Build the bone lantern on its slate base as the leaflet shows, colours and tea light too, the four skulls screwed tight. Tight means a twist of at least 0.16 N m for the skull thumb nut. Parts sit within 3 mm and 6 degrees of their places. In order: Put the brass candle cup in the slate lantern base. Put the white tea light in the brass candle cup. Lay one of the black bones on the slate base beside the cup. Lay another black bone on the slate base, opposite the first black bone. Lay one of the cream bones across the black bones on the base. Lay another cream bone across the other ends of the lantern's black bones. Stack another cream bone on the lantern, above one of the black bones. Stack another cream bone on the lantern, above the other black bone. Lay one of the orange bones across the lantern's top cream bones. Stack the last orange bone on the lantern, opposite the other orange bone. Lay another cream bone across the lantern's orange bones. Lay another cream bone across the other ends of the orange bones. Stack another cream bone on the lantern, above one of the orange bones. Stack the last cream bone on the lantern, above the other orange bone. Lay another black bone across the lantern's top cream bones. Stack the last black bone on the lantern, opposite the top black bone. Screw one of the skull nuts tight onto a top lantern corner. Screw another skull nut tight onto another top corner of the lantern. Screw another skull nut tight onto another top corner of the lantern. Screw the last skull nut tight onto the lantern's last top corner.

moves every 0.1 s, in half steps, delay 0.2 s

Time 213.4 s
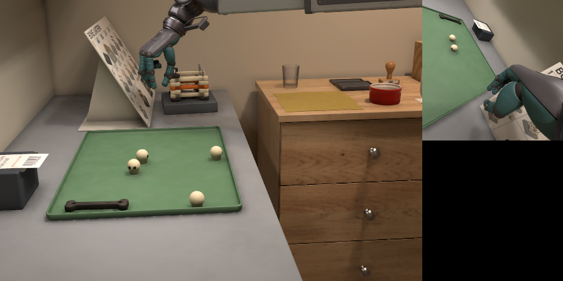C518 R462577584500600500423500437021t515530622i524565623m507566623r492532578l482532570e504524596

R486522366498470500500
R486522364498468500500
R486522366500468500500
R486522368500468500500
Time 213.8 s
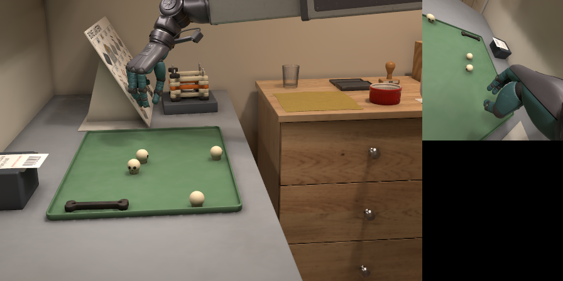C518 R459582555500600500439500420021t515530622i524565623m507566623r492532578l482532570e498528575

R486522366498470500500
R486522368498470500500
R486522368498468500500
R486520368498468500500
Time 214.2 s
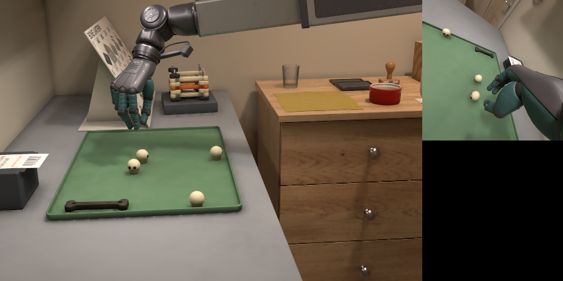C518 R456586530500600500456500410021t515530622i524565623m507566623r492532578l482532570e490532553

R486520366498470500500
R486520368498470500500
R486520368498470500500
R488520374498470500500
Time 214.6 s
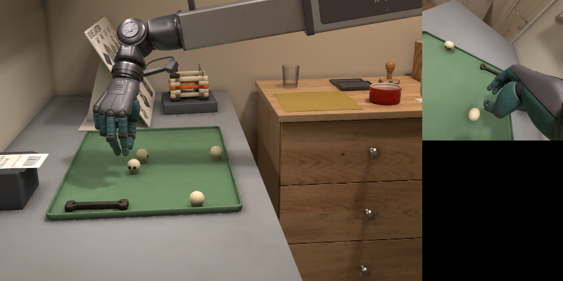C518 R454591501500600500478500402021t515530622i524565623m507566623r492532578l482532570e481536529

R488518380498472500500
R488514402498478500500
R491510430498484500500
R495506458498490500500
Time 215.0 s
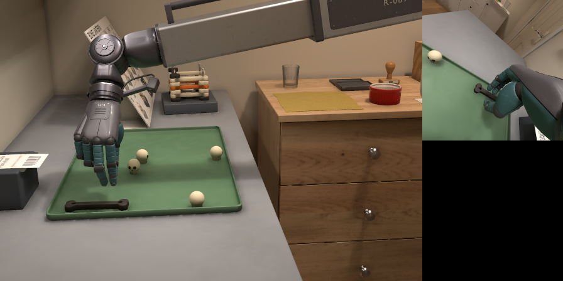C518 R451595476500600500498500400021t515530622i524565623m507566623r492532578l482532570e472539508

R498502482
hold
R500498504500500502500
hold
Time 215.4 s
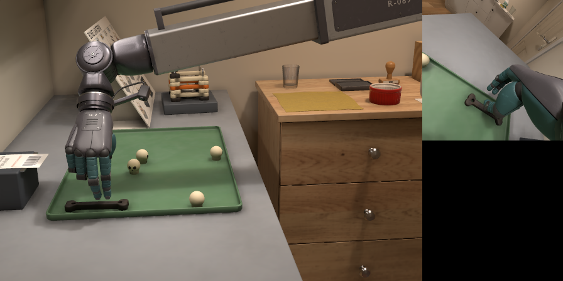C518 R451596470500600500503500400021t515530622i524565623m507566623r492532578l482532570e470540502

R500500502
R498506508
R494516520500498498500
R494524526
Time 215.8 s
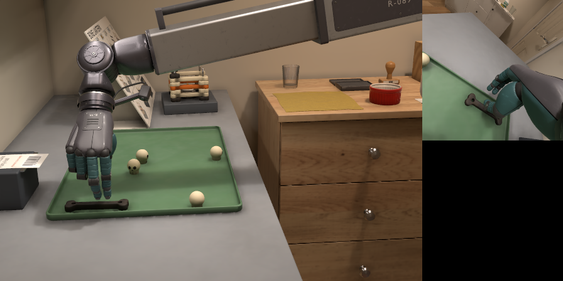C518 R451596471500600500503500400021t515530622i524565623m507566623r492532578l482532570e470541503

R496528520
R498526512
R498524506
R498518504
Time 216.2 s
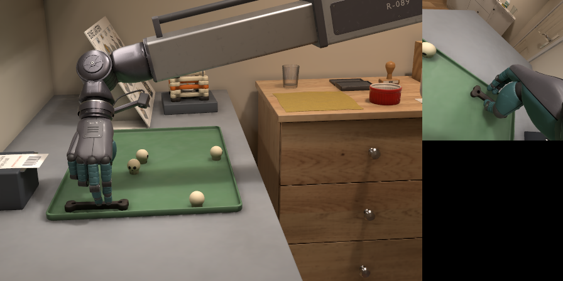C518 R450602475501600500504500400021t515530622i524565623m507566623r492532578l482532570e469546506

hold
hold
Rt500502500m500498500
Rt500505500i500496500m500494500
hold
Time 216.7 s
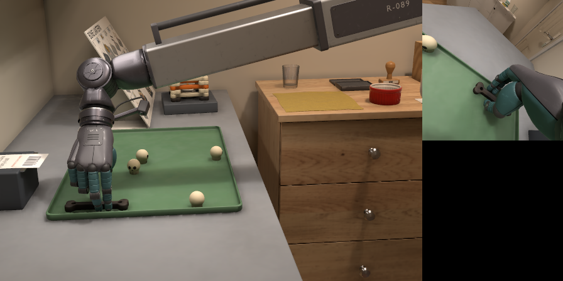C518 R449604475500600500504500400020t515530622i524565623m507565623r492532578l482532570e469548506

Rt500505500i500496500m500494500
Rt500504500i500496499m500494500
Rt500504500i500495499m499499500
Rt500500499
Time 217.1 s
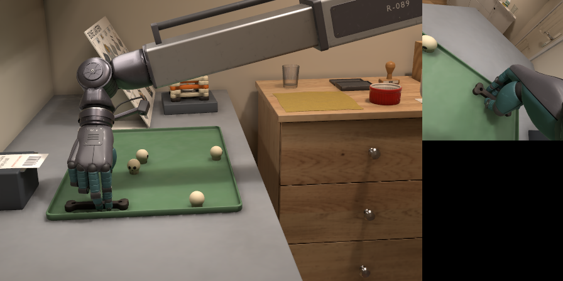C518 R449604475500600500504500400011t515534622i524561622m507560624r492532578l482532570e469547506

Rt500504498i500503500m499496498
Rt500508497i499501500m500493497r500499498l501500499
Rt501513496i499499500m500491497r500499496l501499496
Ri499497499m500492497l502499496
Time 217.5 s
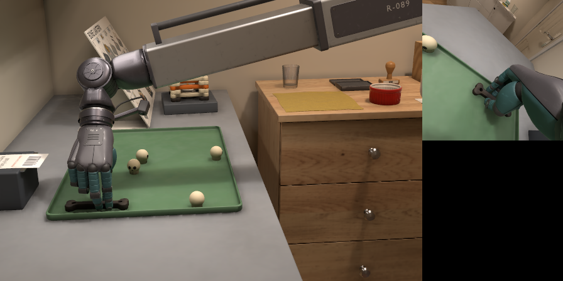C518 R450604475500600500504500400010t515534622i524561622m506559623r492532578l482532570e469548506

Rt500510496r500499496l502499496
Rr500499496l502500496
Rt500510497r500499496l501499496
Rr500499496l501499496
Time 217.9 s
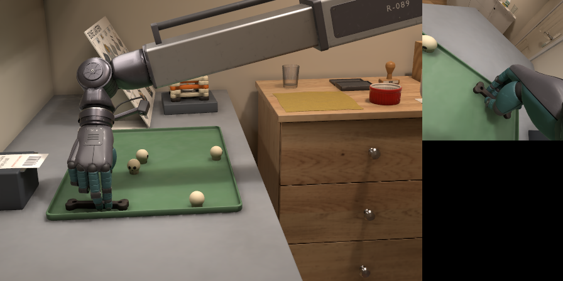C518 R449604475500600500504500400009t516535622i523561622m507558623r492530573l484531564e469548506

Rr500499496l500499496
Rr500499496
Rr500499496l500500498
R502500504t499510496r500499496l500501498
hold
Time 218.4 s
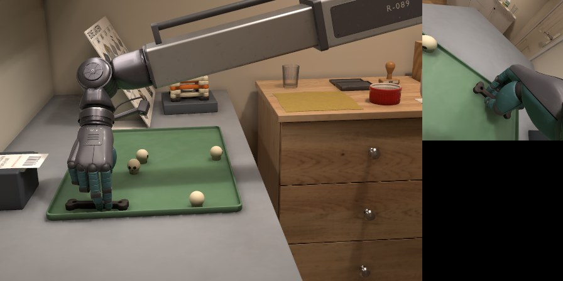C518 R449604475500600500504500400009t516535622i523561622m507558623r492529568l483530559e469548506

Rr500500496l500501498
hold
hold
R500472506
R502448516500502500500
